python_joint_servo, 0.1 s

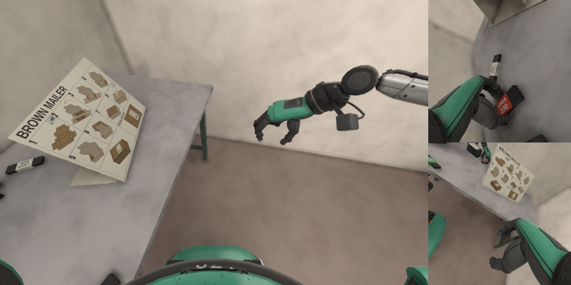R joints 102 72 -103 119 107 -50 -30, 420 -169 969, 0 1 -100, 34 94 1, 48, tips 15 15 124, 23 78 125, 7 78 125, -10 40 66, -22 39 59. L joints 8 49 48 46 63 -64 -93, 323 775 798, 9 35 -93, -96 27 1, 40, tips 15 -17 124, 23 -78 125, 6 -66 126, -10 -40 66, -21 -39 59. Torso joints 274. Base. Head 0 46. Camera 120 -2 1322, 63 0 -78, 0 -100 0
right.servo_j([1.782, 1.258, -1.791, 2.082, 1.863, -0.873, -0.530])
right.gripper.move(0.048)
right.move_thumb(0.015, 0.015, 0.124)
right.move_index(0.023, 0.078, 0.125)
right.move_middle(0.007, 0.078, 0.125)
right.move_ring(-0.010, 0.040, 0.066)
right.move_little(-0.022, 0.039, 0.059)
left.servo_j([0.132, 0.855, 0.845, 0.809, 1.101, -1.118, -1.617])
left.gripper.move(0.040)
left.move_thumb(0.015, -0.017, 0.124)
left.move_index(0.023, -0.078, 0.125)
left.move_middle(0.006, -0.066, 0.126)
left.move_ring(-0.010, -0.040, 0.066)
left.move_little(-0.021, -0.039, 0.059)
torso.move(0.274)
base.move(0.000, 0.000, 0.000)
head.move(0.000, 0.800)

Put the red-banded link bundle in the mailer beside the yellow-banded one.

right.servo_j([1.783, 1.255, -1.791, 2.081, 1.861, -0.873, -0.526])
right.gripper.move(0.049)
right.move_ring(-0.010, 0.039, 0.066)
right.move_little(-0.021, 0.039, 0.059)
left.servo_j([0.135, 0.857, 0.836, 0.798, 1.094, -1.116, -1.617])
left.gripper.move(0.017)
left.move_thumb(0.018, -0.048, 0.116)
left.move_index(0.022, -0.062, 0.123)
left.move_middle(0.006, -0.053, 0.119)
left.move_ring(-0.010, -0.040, 0.064)
left.move_little(-0.021, -0.039, 0.057)
